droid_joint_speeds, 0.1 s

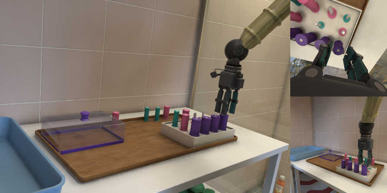R joints 152 37 0 126 119 37 -137, 570 -385 132, 1 0 -100, -12 -99 0, 42. Torso joints 685. Camera 96 612 372, 66 -72 -21, -72 -69 11

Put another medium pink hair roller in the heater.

[-0.13, -0.07, 0.24, -0.14, 0.12, 0.10, 0.04, 0.62, -0.001]
